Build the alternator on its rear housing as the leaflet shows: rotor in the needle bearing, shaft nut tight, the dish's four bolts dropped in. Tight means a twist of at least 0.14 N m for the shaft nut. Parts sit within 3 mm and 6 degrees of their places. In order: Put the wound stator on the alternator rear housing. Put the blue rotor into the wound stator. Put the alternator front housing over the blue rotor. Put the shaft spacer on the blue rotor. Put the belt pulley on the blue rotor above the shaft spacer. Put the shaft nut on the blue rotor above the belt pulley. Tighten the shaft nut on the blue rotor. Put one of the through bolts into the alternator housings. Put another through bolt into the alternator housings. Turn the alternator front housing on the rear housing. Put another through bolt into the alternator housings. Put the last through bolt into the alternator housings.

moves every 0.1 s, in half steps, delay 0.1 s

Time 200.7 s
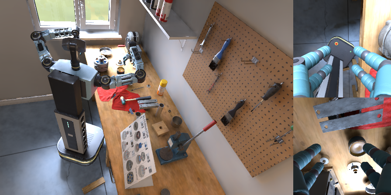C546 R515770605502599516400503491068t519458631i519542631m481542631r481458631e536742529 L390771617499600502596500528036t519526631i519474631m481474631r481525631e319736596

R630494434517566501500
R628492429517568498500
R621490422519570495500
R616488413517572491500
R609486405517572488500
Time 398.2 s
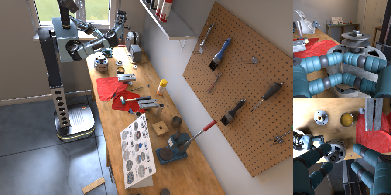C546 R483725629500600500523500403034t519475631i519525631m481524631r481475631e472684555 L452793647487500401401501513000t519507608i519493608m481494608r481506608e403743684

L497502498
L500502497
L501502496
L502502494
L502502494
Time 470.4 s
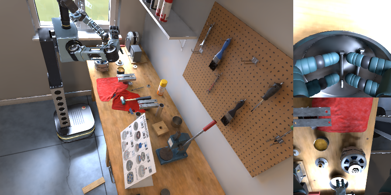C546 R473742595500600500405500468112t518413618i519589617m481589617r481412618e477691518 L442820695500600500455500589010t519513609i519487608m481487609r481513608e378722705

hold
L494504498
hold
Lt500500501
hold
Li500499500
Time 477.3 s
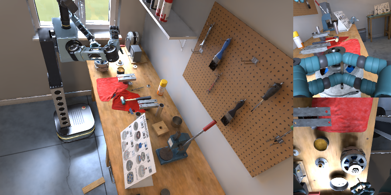C546 R473742595500600500405500468112t518413618i519589617m481589617r481412618e477691518 L429780647546505411412520456000t519507608i519493608m481494608r481506608e349724705

L485514458477464523500
L487512465483470519500
L490508477i500511491m500511491r500489490
Li500510492m500510492r500490491
L496500495499498502500
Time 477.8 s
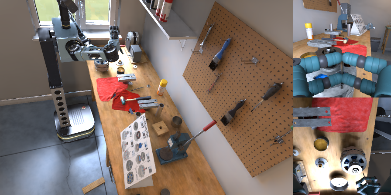C546 R473742595500600500405500468112t518413618i519589617m481589617r481412618e477691518 L427782640564500423423501436000t519507608i519493608m481494608r481506608e345725704

hold
L500498497
L500500497
L504506495506500505500
L508512496514500511500
L512516494521500516500
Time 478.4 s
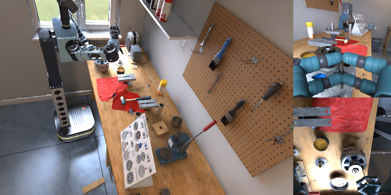C546 R473742595500600500405500468112t518413618i519589617m481589617r481412618e477691518 L427783639565501424424500435000t519507608i519493608m481494608r481506608e345725704

L512516494523500516500
L508516496517500511500
L504514498509500507500t500492494i500512491m500512490r500488489
Lt500493495i500510492m500510491r500490490
L500504497
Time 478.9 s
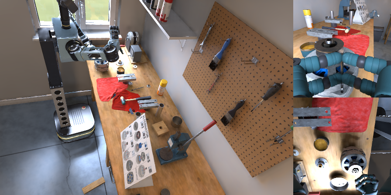C546 R473742595500600500405500468112t518413618i519589617m481589617r481412618e477691518 L429786639564516425424501435000t519507608i519493608m481494608r481506608e344724704

hold
hold
L497502498
L497504498
L497506498
L497506498
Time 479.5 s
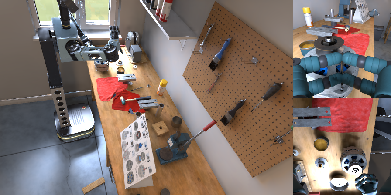C546 R473742595500600500405500468112t518413618i519589617m481589617r481412618e477691518 L429787639564517425424500435000t519507608i519493608m481494608r481506608e345724704

L498506499
L500504497
L500502497
hold
hold
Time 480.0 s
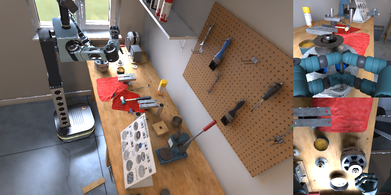C546 R473742595500600500405500468112t518413618i519589617m481589617r481412618e477691518 L429788639564517425424500435000t519507608i519493608m481494608r481506608e345725704

hold
L497498500
hold
L498500499
L501500496
hold
L501500496
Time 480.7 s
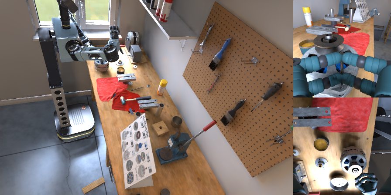C546 R473742595500600500405500468112t518413618i519589617m481589617r481412618e477691518 L429789639564517425424500435000t519507608i519493608m481494608r481506608e345725704

L499500494
L501500493
hold
L500500497495500494500i500511492m500511491r500489490
L497498500489500489500t500492493i500512490m500513489r500488488e514510501
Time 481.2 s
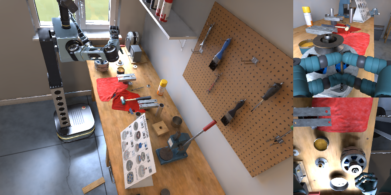C546 R473742595500600500405500468112t518413618i519589617m481589617r481412618e477691518 L429789638564517425424500435000t519507608i519493608m481494608r481506607e345725704

L495500504484500485500t500491492i500514488m500514487r500487487
L494500505484500485500t500490492r500486487
L491502505484500488500
L492502504486500489500
L493502502t500491493i500513489m500513489r500487488
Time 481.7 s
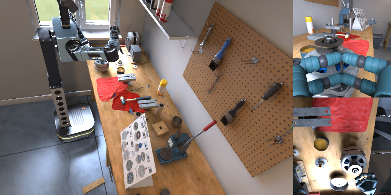C546 R473742595500600500405500468112t518413618i519589617m481589617r481412618e477691518 L428789640565504424424501435000t519507608i519493608m481494608r481506607e348728704

L497504500t500492494i500512491m500512490r500489490
Lt500493495i500510493m500510492r500490492
L498502499i500510492r500490491
hold
hold
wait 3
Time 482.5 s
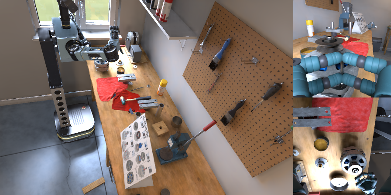C546 R473742595500600500405500468112t518413618i519589617m481589617r481412618e477691518 L428789640565500424424501435000t519507608i519493608m481494608r481506607e349730704

L498498499
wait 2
L497504498
L497510498
L497514498
L498514499t500492493i500512490m500512490r500489490
L498510499t500491492i500513489m500513489r500487488
L500506500t500490491i500515487m500514487r500486487
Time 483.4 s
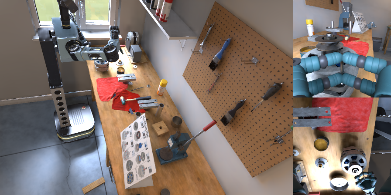C546 R473742595500600500405500468112t518413618i519589617m481589617r481412618e477691518 L428791640565500424424501435000t519507608i519493608m481494608r481506607e350731703

L502504501t500492494i500511491m500511491r500489491
Lt500493494i500510492m500510492r500490491
L503502502
Li500511491m500511491
Lt500491493i500512490m500512490r500488489
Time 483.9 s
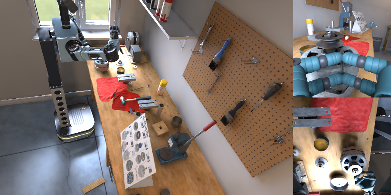C546 R473742595500600500405500468112t518413618i519589617m481589617r481412618e477691518 L428792641565500424424501435000t519507608i519493608m481494608r481506608e350732703

L502500501t500492493i500511491m500511491r500489490
Lt500491493i500512490m500512490r500488489
Lt500490492i500514488m500514488r500487487
Lt500493494i500511492m500510492r500490491
Li500510492
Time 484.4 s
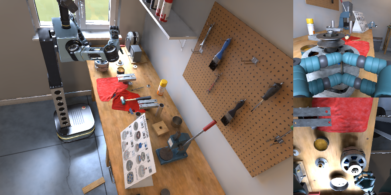C546 R473742595500600500405500468112t518413618i519589617m481589617r481412618e477691518 L428792641565500424424500435000t519507608i519493608m481494608r481506608e351732703

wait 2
L500502497
L500504497
L498506499
L498506499
L498506499
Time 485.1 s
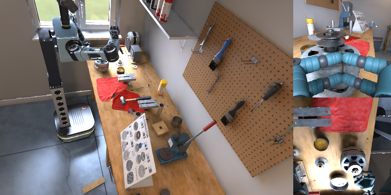C546 R473742595500600500405500468112t518413618i519589617m481589617r481412618e477691518 L428793641565500424424501435000t519507608i519493608m481494608r481506608e351732703

L498506499
hold
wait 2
L500500497t500495496i500508494m500508494r500492494
Lt500498499i500503498m500503498r500497498
Lt500501500i500499500m500499500r500501500
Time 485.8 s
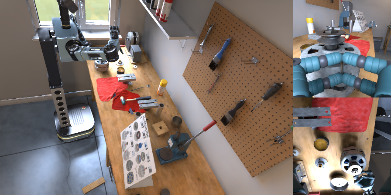C546 R473742595500600500405500468112t518413618i519589617m481589617r481412618e477691518 L428794641565500424424501435000t519507608i519493608m481494608r481506608e351733703

Lt500503500i500497500m500497500r500503500
Lt500505500i500495500m500494500r500506500
Lt500508500i500492500m500491501r500509501
Lm500492501
hold
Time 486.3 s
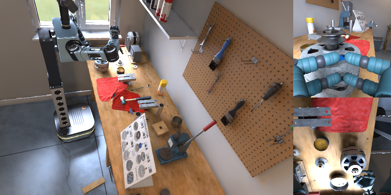C546 R473742595500600500405500468112t518413618i519589617m481589617r481412618e477691518 L429794641565500424424501435008t519512609i519488609m481489608r481511608e351733703

hold
hold
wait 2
L486480512t500499500i500501500
L476458524501500498500
L472432539507506498500
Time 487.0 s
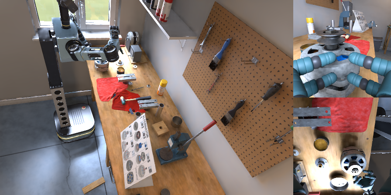C546 R473742595500600500405500468112t518413618i519589617m481589617r481412618e477691518 L428794642565500424424501435016t519516609i519484609m481484609r481516609e351733703

L479418547516514495500
L494426556535530491500
L511448564553544488500
R500500497 L522472570565554485500
L527488576572556485500
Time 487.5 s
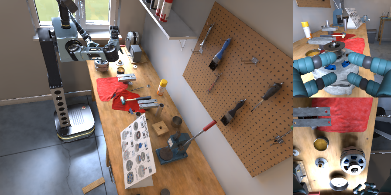C546 R472742595500600500405500468112t518413618i519589617m481589617r481412618e477691518 L425780652554510417416514447014t519515609i519485609m481484609r481516609e342720704

L528500578574558486500
L528506578575558485500
L528512575577558486500
L529516573577558486500
L529524573577558486500
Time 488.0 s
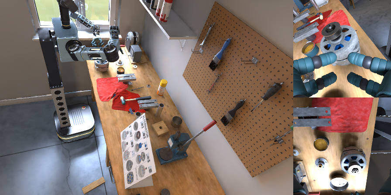C546 R473742595500600500405500468112t518413618i519589617m481589617r481412618e477691518 L429781667523549416408538498014t519515609i519485609m481484609r481516609e349718706

L529530573575558485500
L528536572575558485500
L527540569575558485500e556492503
L526548568576560483500
L526556568578560484500
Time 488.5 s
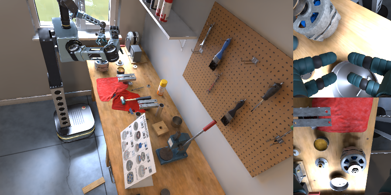C546 R473742595500600500405500468112t518413618i519589617m481589617r481412618e477691518 L434788683501585447422534553014t519515609i519485609m481484609r481516609e360718707

L524568567578560484500
L524572564572556485500
L519554545553542488500
hold
L502510507
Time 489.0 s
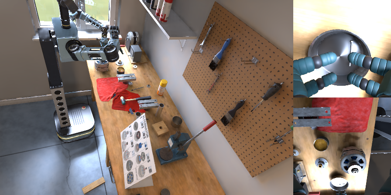C546 R473742595500600500405500468112t518413618i519589617m481589617r481412618e477691518 L439802697499600493453505588014t519515609i519485609m481484609r481516609e368719707

hold
hold
L500500497503500500500
hold
hold
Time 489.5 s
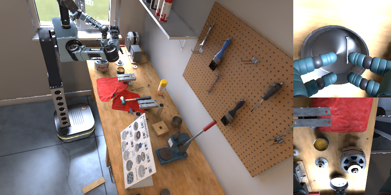C546 R473742595500600500405500468112t518413618i519589617m481589617r481412618e477691518 L440803699500600499457501590014t519515609i519485609m481484609r481516609e368720707

hold
L496524499503498502500
L493550502508496503500
L492570504511494506500
L492570504514492505500
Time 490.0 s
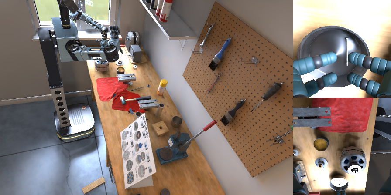C546 R472742595500600500405500468112t518413618i519589617m481589617r481412618e477691518 L439806699499600501456499590014t519515609i519485609m481484609r481516609e370721707

L494552501
hold
hold
hold
hold
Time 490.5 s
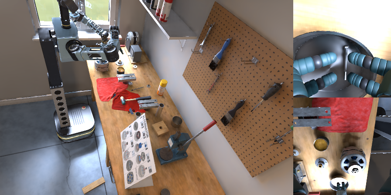C546 R473742595500600500405500468112t518413618i519589617m481589617r481412618e477691518 L439816700496600507453492588014t519515609i519485609m481484609r481516609e374725705

hold
L500504497
L500510497
L500514497
L497514498
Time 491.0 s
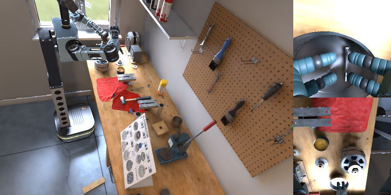C546 R473742595500600500405500468112t518413618i519589617m481589617r481412618e477691518 L439817700497600507453492588014t519515609i519485609m481484609r481516609e374725705

L497514498
L497512498t500501501
L501508496
L502506491
L504504488
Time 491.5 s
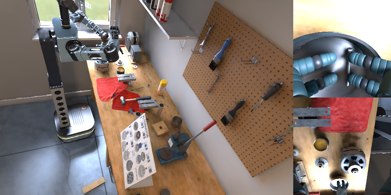C546 R473742595500600500405500468112t518413618i519589617m481589617r481412618e477691518 L439819699496600507453492588015t519516609i519485609m481485608r481516609e375726705

L504504485498500499500
L505504484495500496500t500500501m500500501
L504504485491500495500r500500501
L504504485488500493500
L505504486488500493500t500500502
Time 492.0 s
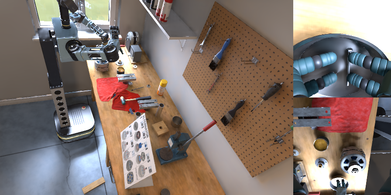C546 R473742595500600500405500468112t518413618i519589617m481589617r481412618e477691518 L440820697497600505453495588015t519515608i519485609m481484609r481516609e376727704

L504504488
Lt500501502
hold
hold
hold
L500500497t500498499i500501499m500502499r500498499
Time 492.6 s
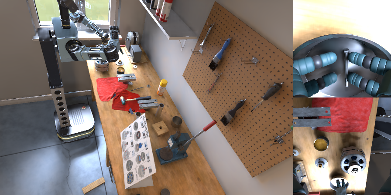C546 R473742595500600500405500468112t518413618i519589617m481589617r481412618e477691518 L441820695500600500453500588015t519515609i519485609m481485609r481516609e375727705

L498498499t500497498i500504498m500504497r500495497
L497498500t500496497i500506497m500506496r500494496
L494498505t500497498i500504498m500504498r500496498
L490498503t500499500i500501500m500501500r500500501
L487498500i500499501
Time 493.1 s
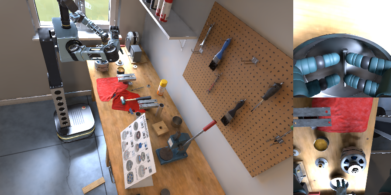C546 R473742595500600500405500468112t518413618i519589617m481589617r481412618e477691518 L441820696500600500453500588006t519512607i519489606m481490606r481511606e375727705

L487500497t500503503i500497503m500496503r500503503
L488500496t500504502
L491502495t500504502i500497502r500502501
L492504497
hold
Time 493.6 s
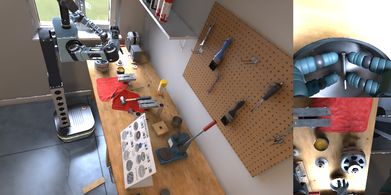C546 R473742595500600500405500468112t518413618i519589617m481589617r481412618e477691518 L439820695500600500453500589012t519515609i519486609m481487608r481513609e373726705

Lt500501501r500501500
Lr500502500
hold
Lm500498502
Lr500501501
Lt500495500i500505500m500504501r500496501
L494506498
Lt500494499r500495500
Lt500494499i500505500m500505500r500495500
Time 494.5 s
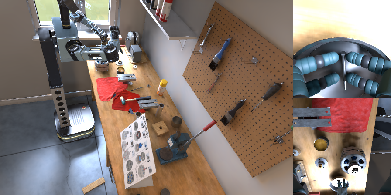C546 R473742595500600500405500468112t518413618i519589617m481589617r481412618e477691518 L439819695500600500453500588008t519512610i519488609m481489609r481512609e373726705

Lt500495500i500505500m500504501r500495501
Lt500495500i500505500m500504501r500496501
Lt500500499i500501499m500500501r500500501
L497508498t500498497i500504496m500503497r500497497
hold
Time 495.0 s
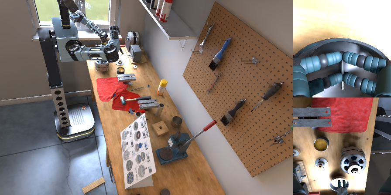C546 R473742595500600500405500468112t518413618i519589617m481589617r481412618e477691518 L439819695499600500453499589000t519507610i519492610m481493609r481508609e373726705

Li500504497
Lt500498499i500503498m500502499
L496504499
hold
L497502498
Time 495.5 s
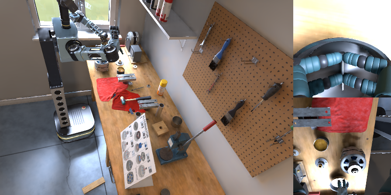C546 R473742595500600500405500468112t518413618i519589617m481589617r481412618e477691518 L439820695499600500453500588000t519508609i519492609m481494607r481507607e373726705

L497498498e504496501
L497492498e503490502
L497486498
L497480498t500497498i500504497m500502498
L497470498i500505497m500503498r500497499
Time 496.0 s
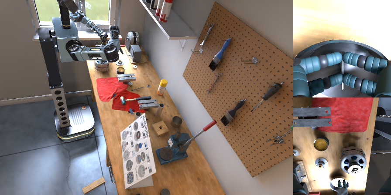C546 R473742595500600500405500468112t518413618i519589617m481589617r481412618e477691518 L439819695500600500453500588000t519508609i519492609m481494608r481507607e373725705

L498458499t500496497i500506496r500497498
L500460500m500504497r500496498
L500472497t500495497r500496497
Li500507495m500505496r500495497
hold
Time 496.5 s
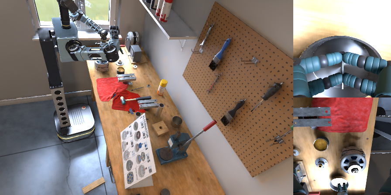C546 R473742595500600500405500468112t518413618i519589617m481589617r481412618e477691518 L438812695500600500453500588000t519507609i519493609m481494608r481506608e371723706

L498498499t500494496i500508494m500507495r500494496
hold
L498494499t500494495i500510493m500508494r500493495
L500468497499500502500i500510492m500508493r500492493
L501438493496498502500t500493494i500511492m500509493
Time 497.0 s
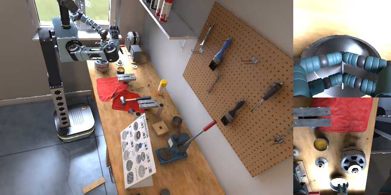C546 R473742595500600500405500468112t518413618i519589617m481589617r481412618e477691518 L439812695500600500453500588000t519507609i519493609m481494608r481506608e371722706

L505422481485492509500
L509422469477486517500t500492494i500511491m500510492r500491493
L512432461468482521500i500512491m500510491r500490492
L515442458466480524500t500492493i500512490m500511490r500490491
L516452457463480525500t500491493r500489491
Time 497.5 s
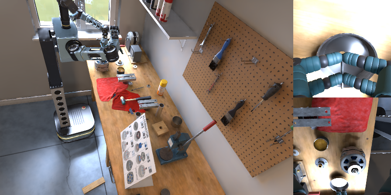C546 R472742595500600500405500468112t518413618i519589617m481589617r481412618e477691518 L439798691493599490448505585000t519507608i519493609m481494608r481506608e371719707

L513458457463480525500t500491492i500513489m500512489r500489490
L511462456463480525500i500514488r500488489
L511464456463480525500r500488490
L513466454463480525500t500490491i500515487m500513487r500487488
L513470454463480525500t500491493i500513489m500512489r500488490
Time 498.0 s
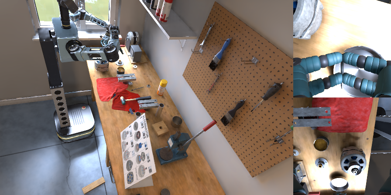C546 R473742595500600500405500468112t518413618i519589617m481589617r481412618e477691518 L442789682480591463434516574000t519507608i519493609m481494608r481506608e379720705

L513474457463480525500t500493494i500511491m500510491r500491492
L513476457463480525500
L511478456464480523500t500491493i500513490m500512490r500489491
L511480456464480523500t500492493i500512490m500511490r500490491
L511484456464480523500t500491493i500513489m500512489r500488490
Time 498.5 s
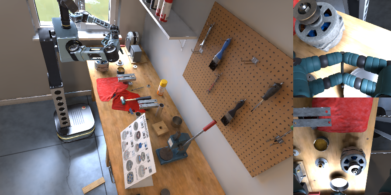C546 R473742595500600500405500468112t518413618i519589617m481589617r481412618e477691518 L445784673473573438421520559000t519507608i519493609m481494608r481506608e386723702

L510488455463480525500t500490491i500515487m500514487r500487488
L510490455463480525500i500515486m500514486r500486487
L509492456463480525500
L509494456464480523500
L509496456466478524500
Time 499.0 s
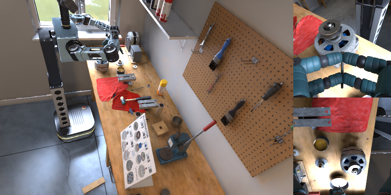C546 R473742595500600500405500468112t518413618i519589617m481589617r481412618e477691518 L448781664472550418411518542000t519507608i519493608m481495608r481506608e391729699

L510500455466478524500
L510502455463480525500
L510506455463480525500
L510510455463480525500
L510516455464478523500
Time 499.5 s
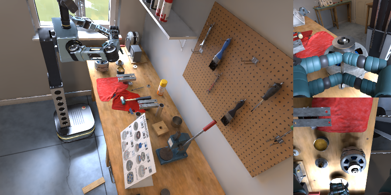C546 R473742595500600500405500468112t518413618i519589617m481589617r481412618e477691518 L450780655478523405404510525000t519507608i519493608m481495608r481506608e393736695

L509518456467480523500
L504514468477484517500t500491492i500513489m500513487r500488489
Lt500493494i500510492m500510490r500491492
hold
hold
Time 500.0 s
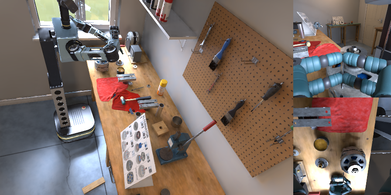C546 R473742595500600500405500468112t518413618i519589617m481589617r481412618e477691518 L453783647488501401401500512000t519507608i519493608m481494608r481506608e393744691

hold
L498506496510500497500
L498512493519500495500
L497516490528500494500
L497516490528500494500
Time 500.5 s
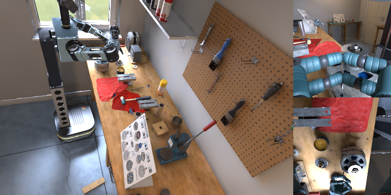C546 R473742595500600500405500468112t518413618i519589617m481589617r481412618e477691518 L453784647489506401401500511000t519507608i519493608m481494608r481506608e392743691

L496516492521500496500t500492494i500511492m500511490r500490491
L496514495t500493494i500510492r500490492
hold
L498504499
hold
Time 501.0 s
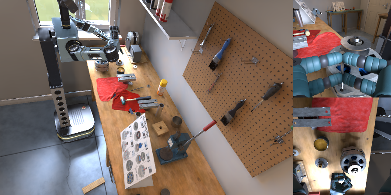C546 R473742595500600500405500468112t518413618i519589617m481589617r481412618e477691518 L452787646489517402401501511000t519507608i519493608m481494608r481506608e391741693

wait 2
L498500499
L498502499
L498504499
L497506498
hold
L498504499
